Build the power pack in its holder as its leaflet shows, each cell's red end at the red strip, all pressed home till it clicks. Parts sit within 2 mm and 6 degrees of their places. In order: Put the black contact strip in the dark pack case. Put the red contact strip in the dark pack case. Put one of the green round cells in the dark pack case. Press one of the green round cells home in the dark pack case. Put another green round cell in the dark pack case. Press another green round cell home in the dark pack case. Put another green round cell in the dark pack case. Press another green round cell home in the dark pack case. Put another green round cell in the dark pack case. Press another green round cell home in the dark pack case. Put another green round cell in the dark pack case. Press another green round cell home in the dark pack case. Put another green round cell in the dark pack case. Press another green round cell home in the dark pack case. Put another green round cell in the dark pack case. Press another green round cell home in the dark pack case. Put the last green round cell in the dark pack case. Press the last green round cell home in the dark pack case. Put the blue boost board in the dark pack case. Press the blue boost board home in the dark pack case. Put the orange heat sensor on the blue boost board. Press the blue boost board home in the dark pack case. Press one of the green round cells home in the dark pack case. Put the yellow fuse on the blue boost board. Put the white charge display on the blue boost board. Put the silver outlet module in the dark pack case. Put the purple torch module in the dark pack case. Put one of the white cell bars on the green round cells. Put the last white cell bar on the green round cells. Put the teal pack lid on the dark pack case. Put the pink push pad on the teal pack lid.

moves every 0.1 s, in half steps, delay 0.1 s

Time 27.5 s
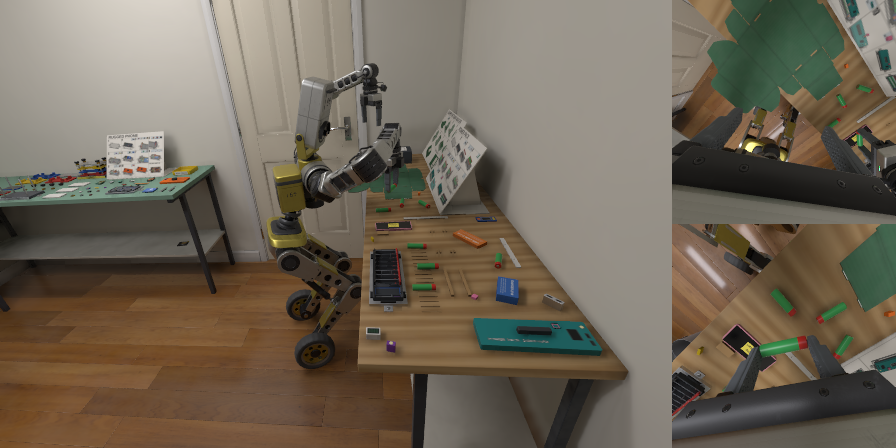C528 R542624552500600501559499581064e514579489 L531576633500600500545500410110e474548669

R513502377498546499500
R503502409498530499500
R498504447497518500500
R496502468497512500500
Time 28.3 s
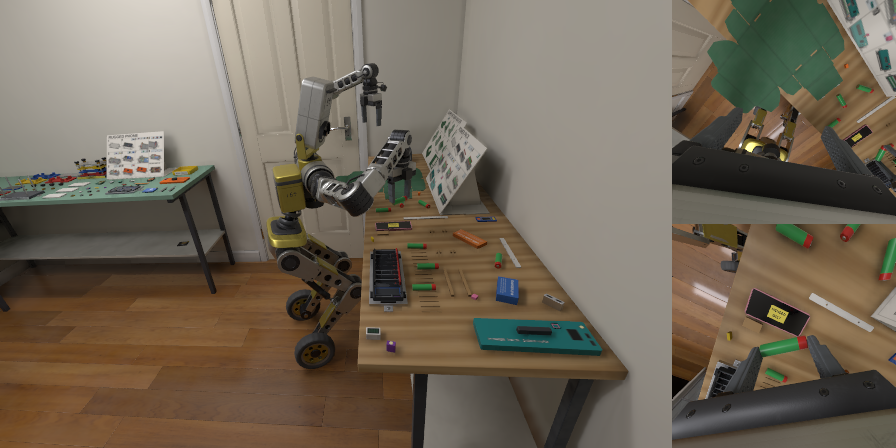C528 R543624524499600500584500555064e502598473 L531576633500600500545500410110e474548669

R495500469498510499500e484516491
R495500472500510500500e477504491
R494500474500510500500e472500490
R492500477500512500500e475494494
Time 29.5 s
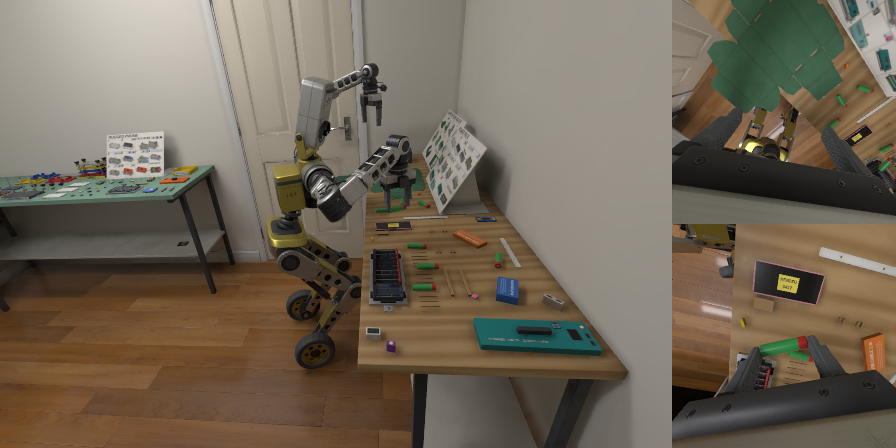C528 R538625507500600500595500533064e485600469 L531576633500600500545500410110e474548669

R464498426500536500500e392440515
R451504402500548500500e375428532
R447514394500550500500e386442540
R451530402498542499500e415472531
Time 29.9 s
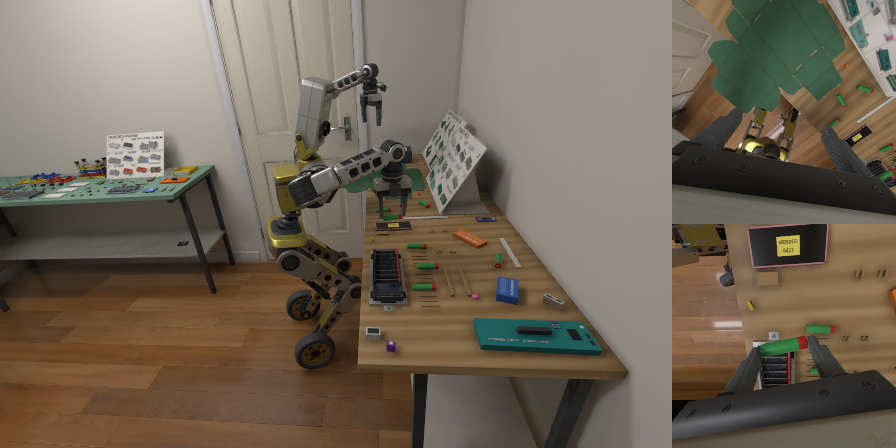C528 R530626490500600501600500504064e465588472 L531576633500600500545500410110e474548669

R465558429497524500500e446504514
R478572458499508502500e472526498
R492558484e490526493
R498534496
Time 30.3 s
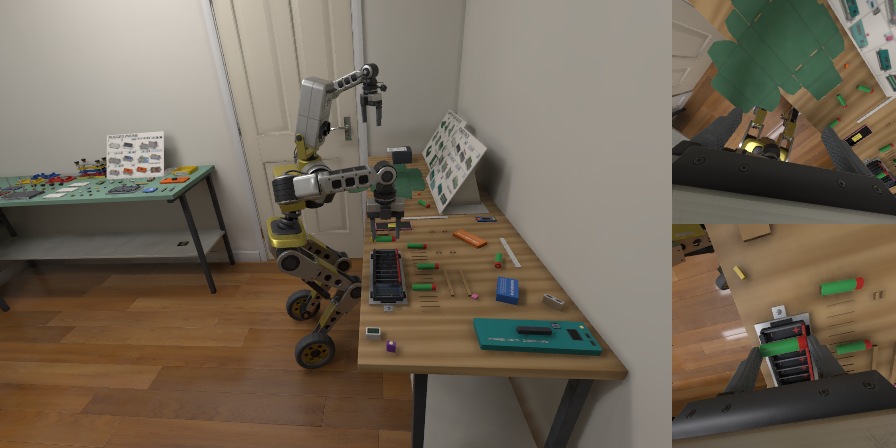C528 R523638476500600501599500489064e452587475 L531576633500600500545500410110e474548669

R500518500
hold
R502502501
hold
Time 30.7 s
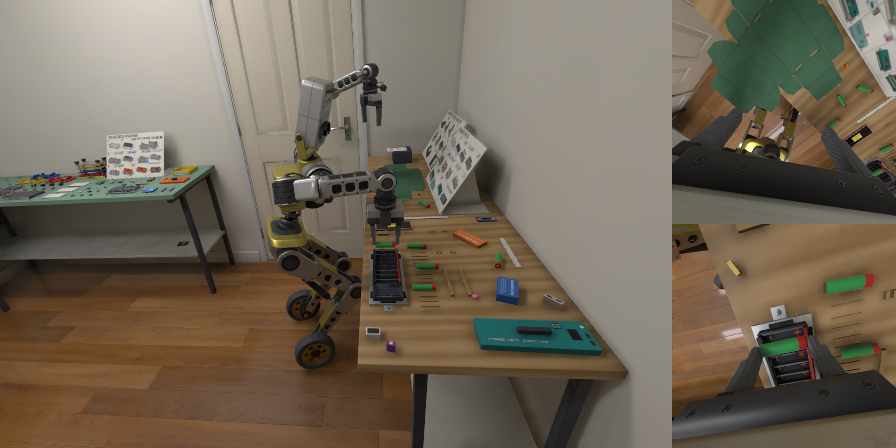C528 R523641476500600500599500489064e452589475 L531576633500600500545500410110e474548669

hold
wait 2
R499512502
R499524502
R500528500
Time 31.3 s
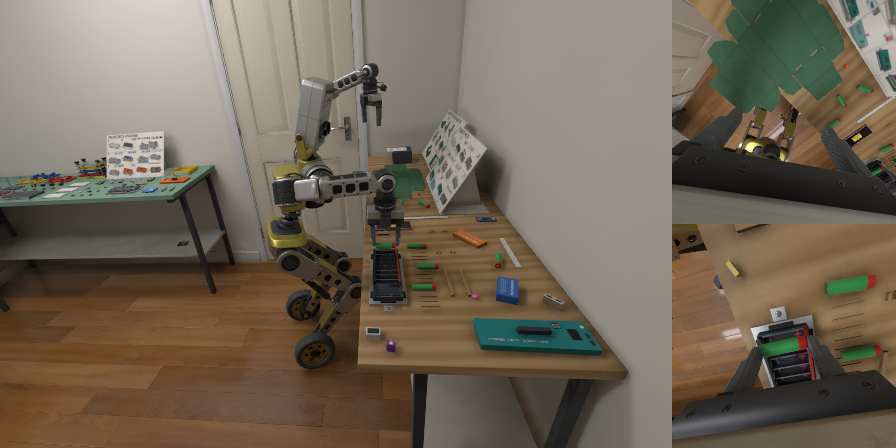C528 R523643477500600500599500489064e452589475 L531576633500600500545500410110e474548669

R500524500498500499510
R500514500498500499509
hold
R500500500
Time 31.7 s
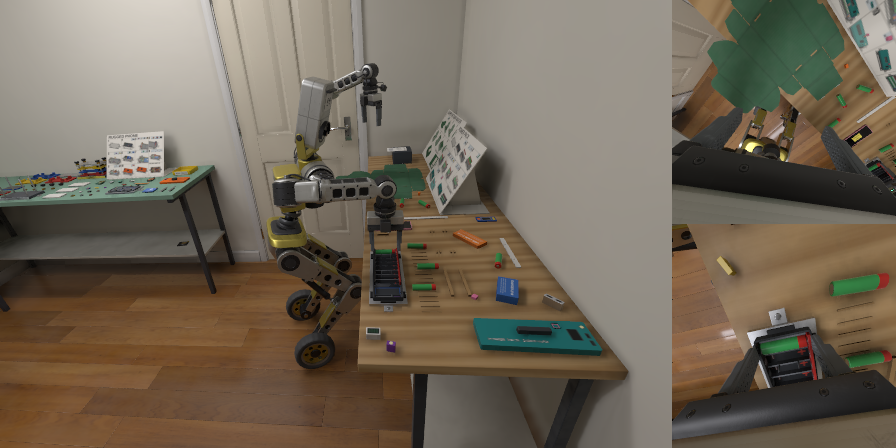C528 R523647477500600500599500489073e451590475 L531576633500600500545500410110e474548669

hold
R494498501
R487494501
R482496502
R479500502
R486504502
